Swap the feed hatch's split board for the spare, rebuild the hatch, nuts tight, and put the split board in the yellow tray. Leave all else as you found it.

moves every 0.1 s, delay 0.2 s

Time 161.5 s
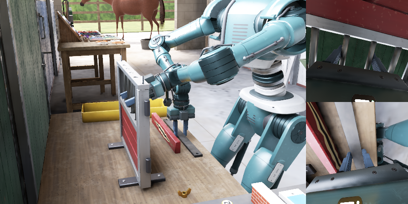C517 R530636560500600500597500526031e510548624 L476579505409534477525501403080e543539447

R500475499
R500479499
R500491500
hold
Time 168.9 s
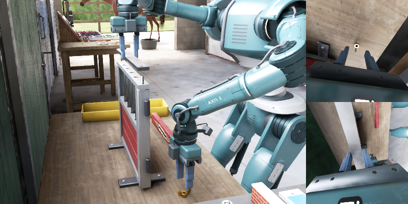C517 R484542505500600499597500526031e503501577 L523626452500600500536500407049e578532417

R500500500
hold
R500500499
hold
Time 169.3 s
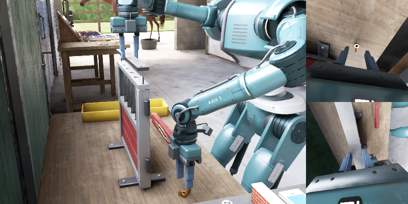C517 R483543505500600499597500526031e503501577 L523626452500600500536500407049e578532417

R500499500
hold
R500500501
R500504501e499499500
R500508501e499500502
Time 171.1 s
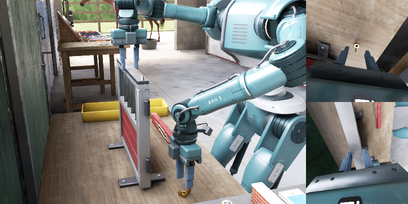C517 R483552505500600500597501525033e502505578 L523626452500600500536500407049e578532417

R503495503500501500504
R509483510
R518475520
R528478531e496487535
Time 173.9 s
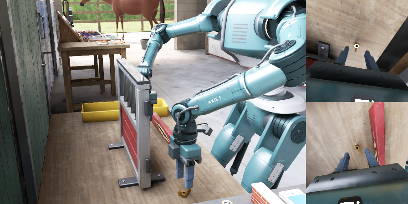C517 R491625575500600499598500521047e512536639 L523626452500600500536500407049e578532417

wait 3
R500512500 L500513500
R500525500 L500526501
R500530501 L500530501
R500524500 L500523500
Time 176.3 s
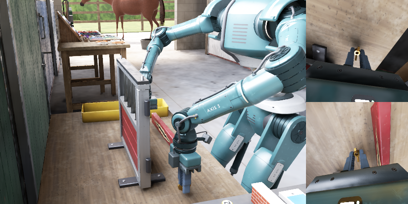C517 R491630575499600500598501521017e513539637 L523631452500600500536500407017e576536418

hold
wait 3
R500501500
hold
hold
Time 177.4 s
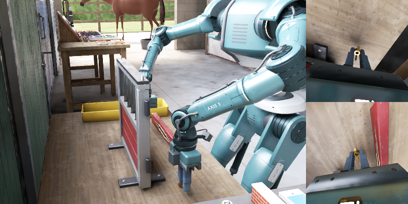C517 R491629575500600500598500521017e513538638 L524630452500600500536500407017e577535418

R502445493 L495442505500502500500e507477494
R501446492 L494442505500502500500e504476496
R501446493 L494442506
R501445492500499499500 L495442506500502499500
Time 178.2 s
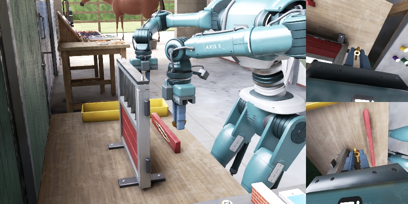C517 R492583569500600500597500523017e512521641 L519581456500600500531500405017e581517414

R501445492e498476494 L494443505e494472504
R501446492e497478492 L493442506500502500500
R500447492e497479491 L491445506
R496448489e495478485 L478452505500502499500
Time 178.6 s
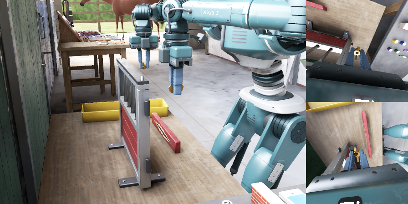C517 R493560566500600500597500524017e511511640 L516557459499600500529500404017e579508415

R488453487500499500500e494478481 L464465504500502499500
R474468481 L451482504500502500500
R461485476 L448496502500502501500
R454498473 L465503501
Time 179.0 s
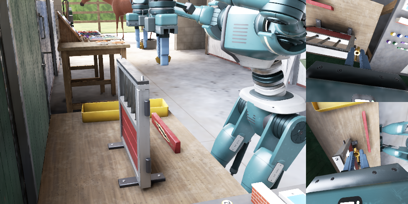C517 R490539561500600500597500525017e509502634 L505539461501600500526500403017e570500421

R455503474500499500500 L486503500
R472503484
R489502494
hold
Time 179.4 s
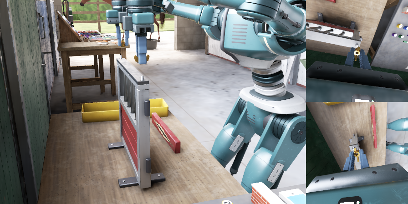C517 R472538550501600500597499526017e503500618 L494539461500600500524500403017e560499428

R500501501
hold
hold
R500512500e500501502 L500513500
R501523499 L500525500
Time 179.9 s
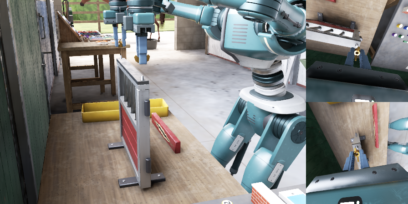C517 R471538550500600500597500526017e503500616 L494539461500600500524500403017e560499428

R501522499 L500524499
R500514500 L500515500
R500509501 L500509500
R500508501 L500508500
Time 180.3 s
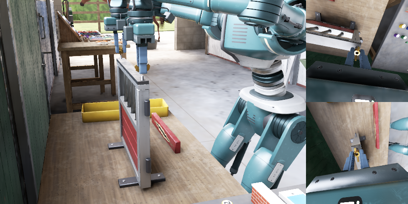C517 R471545549500600500597500526017e502502617 L494547461500600500524500403017e560502427

R500505500 L500505500
hold
hold
R500502500500500500531 L500502500500500500531
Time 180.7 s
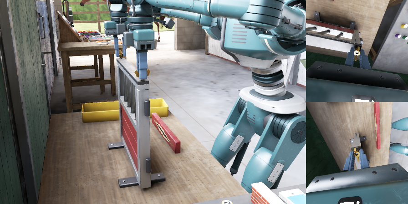C517 R471548550500600500597500525017e502504618 L494550461500600500524500403017e560503427

hold
hold
hold
hold
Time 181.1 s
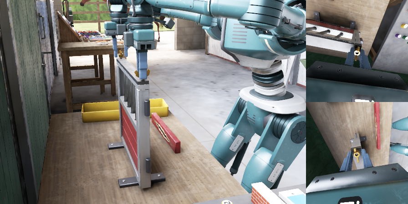C517 R471548550500600500597500525033e502504618 L494550461500600500524500403017e560503427

hold
hold
hold
hold
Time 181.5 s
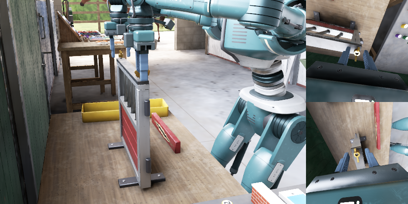C517 R471548550500600500597500525048e502504618 L494550461500600500524500403045e560504427

hold
R498499494 L494498503
R493498483 L483496507
R487498478 L478496512
R482499482 L481498517e482494518
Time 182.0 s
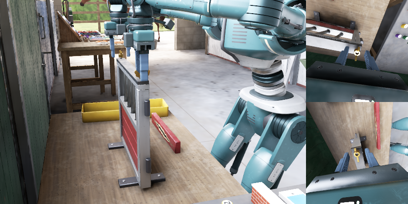C517 R471548549500600500597500525048e502504617 L493550461500600500524500403048e560504427

R480500493 L491499520
R479500503 L502499522
R481500513 L513500519
R487500522 L521500514
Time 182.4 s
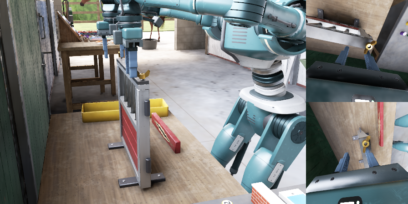C517 R465547542500600500597500526048e500504608 L486549468500600500524500403049e553502434

R496500526 L525500505
R504500526e505498525 L525500496
R513500519 L518500487
R520500508 L509500480
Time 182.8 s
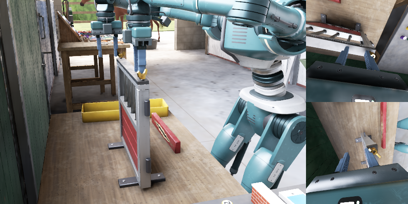C517 R459547549500600500597500525048e501505611 L493549473499600500524500403048e555502431

R521500497 L498500479
R520500487 L488500479
R514500478 L480500485
R506500473 L475501493
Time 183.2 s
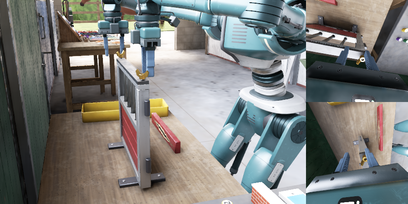C517 R465547554499600500597501525047e502504619 L497549467499600501524501403048e561503426

R495500475 L475501504
R486501481 L480501513e482496517
R481501492 L490500520e488495513
R479500502 L501500522
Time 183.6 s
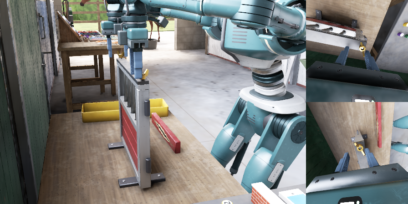C517 R469547544500600500597500526048e501504612 L488549464500600500525500403048e555503431

R480500513 L512500520
R486500522e501498511 L521500515
R495500526e503498520 L525499506
R504500526e504500524 L525499496
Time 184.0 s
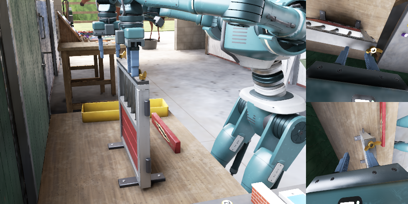C517 R461548544500600500597500526048e500505607 L488549472500600500524500403048e553502434

R513501519e505500523 L519500487
R519500509 L510501481
R521500498 L499501479
R520499488 L489500479
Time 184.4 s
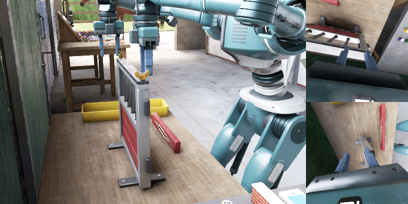C517 R461548553500600499597501525047e502504616 L497549471499600500524500403048e559502428

R514500479 L480500484
R506500473 L474500493
R496500474 L474501503
R487500480 L480501512
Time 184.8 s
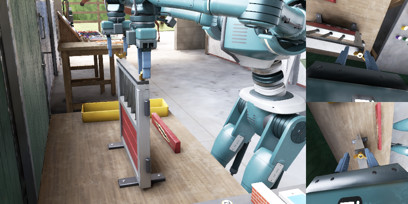C517 R469548550499600500597501525047e502504617 L494549464500600501524500403048e559503427

R482500491 L490500519
R479500501 L501500522
R480501512 L511500521e501495500
R485501521 L520500516
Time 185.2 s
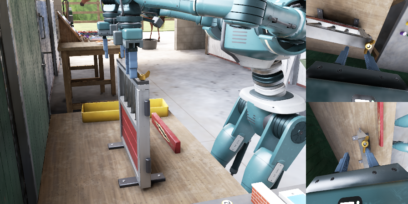C517 R465548542500600500597500526048e500504608 L486549467500600500525500403049e553503433

R494500525 L525500506
R503500526 L525500497
R512500520 L519500488
R519500511e505497519 L511500481
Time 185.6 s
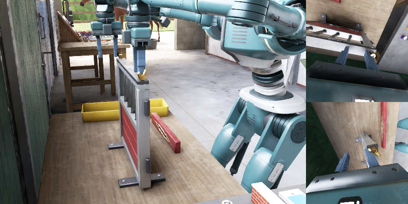C517 R459548548500600499597500525048e501505611 L493549473500600500524500403048e555502431

R521500499 L500500479
R521499488 L490500479
R515500479 L481500484
R507500474 L475501491
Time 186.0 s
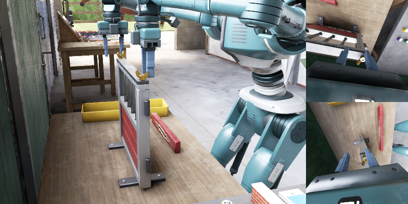C517 R465548554499600500597501525047e502504619 L497549467499600501524501403048e561503426

R497500474 L474501502
R488500479 L479501512
R481501490 L489500519
R478501501 L500500522e493495508
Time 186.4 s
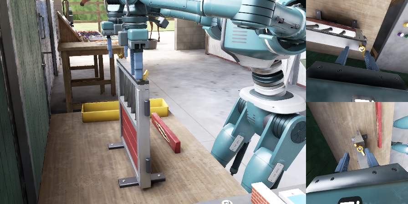C517 R469548544500600500597500526048e501504612 L489549463500600500525500403048e556503430

R480500512 L510500520
R485500521 L520500516
R494500525e503499519 L525500507
R503500526e504498523 L525499498
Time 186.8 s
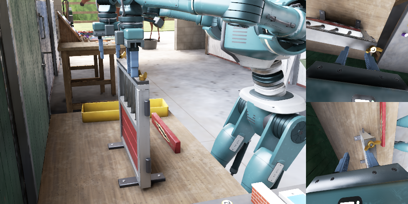C517 R461548543500600500597500526048e500505607 L488550471500600500524500403049e553502434

R512500521e505497523 L520499489
R519500511e505500520 L512500482
R521500500 L501500478
R520500489 L490500478
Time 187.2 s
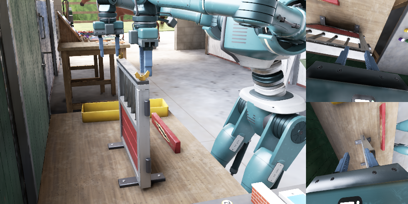C517 R461548553500600500597501525047e502504616 L497549471499600500524500403048e559502428

R515500479 L481500483
R507500473 L475501492
R504501483 L483502495
R506503503 L503504494
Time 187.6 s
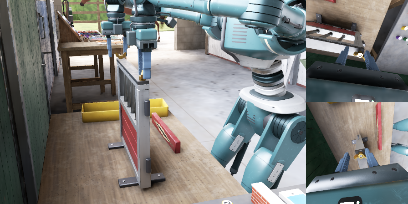C517 R469548550499600500597500525047e502504617 L494549464500600500524500403048e560503427

R507503515 L515503493
R505501511 L511501497500500500500
hold
hold
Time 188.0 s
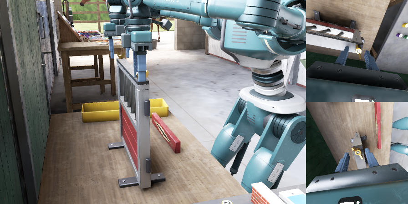C517 R471549549500600500597500525048e502505617 L493550461500600500524500403048e560504427

R500500500500500500460 L500500500500500500460
R500500500500500500460 L501500500500500500460
R500500500500500500460 L501500500500500500460
R500500500500500500462 L500500500
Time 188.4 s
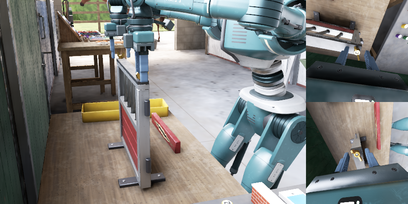C517 R471549550500600500597500525047e502505618 L493551461500600500524500403048e560504427

hold
R500500500
L500500500500500500462
hold
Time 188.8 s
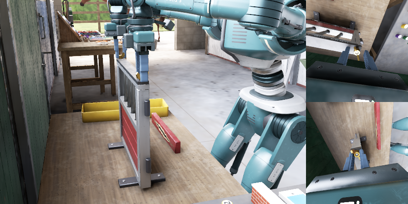C517 R471549550500600500597500525017e502505618 L494551461500600500524500403039e560504426

hold
hold
R500500500500504500500 L500500500500504500500
R500500500500522500500e501495500 L500500500500522500500e499498501
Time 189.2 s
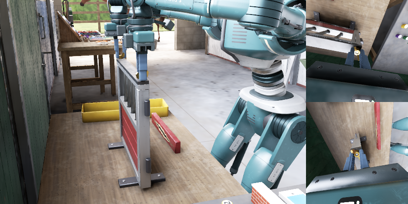C517 R471549550500600500597500526016e502505618 L494551461500600500525500403017e560504427

R500500500500542500500 L500500500500543500500
R500500500500552500500 L500500500500552500500
R500500500500553501500 L500500499499553500500
R501500500500550501500e501495501 L500500499499550500500e500500500
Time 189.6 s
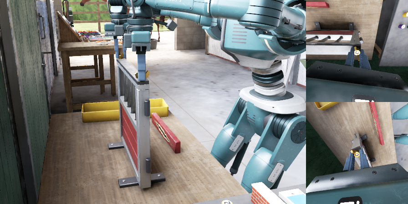C517 R471549550500600500600500496016e502504618 L493551461500600501494501400016e560504427

R501500500500546501500 L500500499499546500500
R501500500500542500500 L500500499500541500500
R501500500500536500500 L500500499500536500500
R501500500500523500500 L500500499499523500500
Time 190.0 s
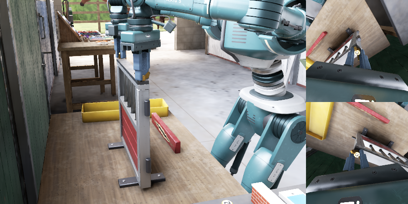C517 R471549550499600500574500432016e503503618 L494551461500600501431500427017e560505426

L500500499499511500500
hold
hold
R501500499500504500519 L500500499499504500519
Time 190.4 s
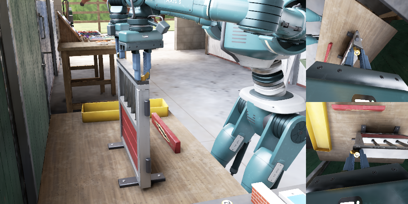C517 R471549550500600500550500413017e503503618 L494551461500600501413501451017e560506426

hold
hold
hold
R500497501500501500516 L500498500500501500537
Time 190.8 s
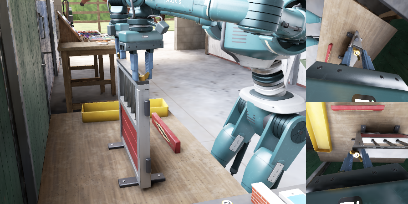C517 R471549550500600500547500412032e503503618 L494551461500600500411500454034e560506426

R502483501499499500500e503489501 L500487500
R507469502499497500509 L502476499500500500540
R521472505499491500500 L510474496500500500536e508487497
R535486508499485501500 L519480492
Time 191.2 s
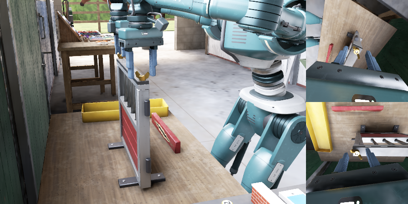C517 R472545550500600500548500412054e503501618 L494547461500600500411500455059e560505427

R539499509498482501500 L526488489
R536506508498482500500 L528492489
R530517507498482500500 L529493488
R524525505498482500500 L527494489
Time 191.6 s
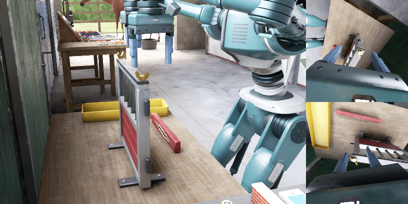C517 R485540553499600497565499424054e506498625 L502540457500600500411500455090e565502424

R519534505499481500500 L517496493
R515539504499481500500
R513543503498482500500e503518512 L500500500500500500500
R513543503498482501500
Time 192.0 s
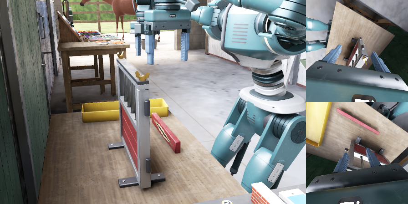C517 R495551556499600495583498444054e508504632 L511537454500600500411500455090e574502418

R514541503498482501500
R514542504498482501500
R513542504498482500500
R513542504499482500500
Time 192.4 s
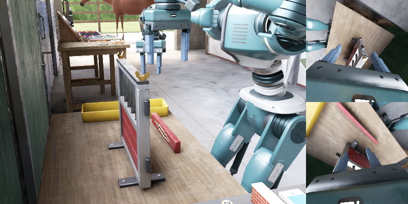C517 R501569557499600492595498467054e509512636 L511537454500600500411500455090e574502418

R513542503498482501500
R514542503498482501500e503515504
R514542504498482501500
R514542504499482501500
